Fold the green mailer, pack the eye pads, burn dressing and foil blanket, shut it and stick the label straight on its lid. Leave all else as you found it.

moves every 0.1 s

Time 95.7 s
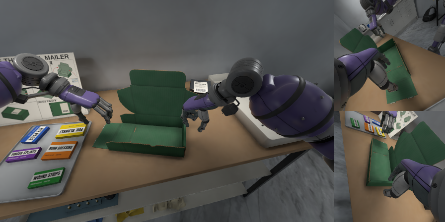C542 R523587322508600495417509555018t515524624i515570625m506543574r490540566e599564277 L436588329508600500400508497065t515496625i520409626m504423622r488418621e389534262 E496542

Lt500514499i495484498m502538461r502544466
Lt500513498i496490498m502526458r502537452
Lt500509498i497494498m502511471r502519461
Li499497499m500501488r501504480
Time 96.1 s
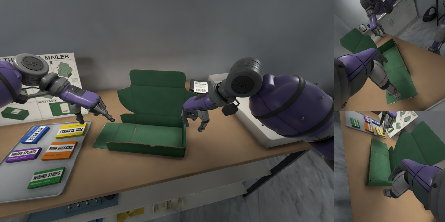C542 R523587322508600495417509555018t515524624i515570625m506543574r490540566e599564277 L436588329508600500400508497069t515511623i515396624m506456577r490460573e389534262 E496542

Lm500500495r501501493
Lm500500498r500499495
hold
Rt500495501i500506502m500501505r500500502
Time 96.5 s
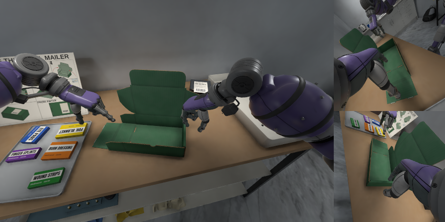C542 R523587322508600495417509555018t515524624i515570625m506543574r490540566e599564277 L436588329508600500400508497072t515512623i515394623m506456574r490460566e389534262 E496542

Rt500484502i500514502m499504522r500499516
Rt501475501i502528500m498526544r498513542
Rt501473499i503528497m498549544r498543553
Rt500478497m499558528r497567538
